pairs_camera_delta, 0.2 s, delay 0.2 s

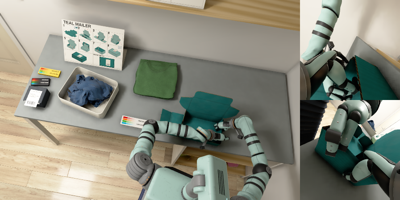R 445 192 1562, -4 43 90, -97 -25 7, 12, tips 14 26 103, 17 50 105, 3 51 105. L 438 235 1506, 33 16 93, -94 1 33, 33, tips 13 -9 91, 13 -70 92, 5 -38 59. Base. Camera 1496, 5 -43 -90

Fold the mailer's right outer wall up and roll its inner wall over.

R: position x=-1 y=+8 z=+18 rotation rx=-0.1 ry=-0.1 rz=+0.1 grip=-12 thumb thumb_x=+1 thumb_y=+8 thumb_z=-2 index index_x=+0 index_y=-6 index_z=-2 middle middle_x=+1 middle_y=-2 middle_z=-1 | L: position x=+0 y=+6 z=+12 rotation rx=-0.2 ry=-0.5 rz=+0.2 grip=-1 thumb thumb_x=+0 thumb_y=+0 thumb_z=+0 index index_x=+0 index_y=+0 index_z=-1 middle middle_x=+0 middle_y=+2 middle_z=+4 | base forward=+0 left=+0 turn_left=+0.0
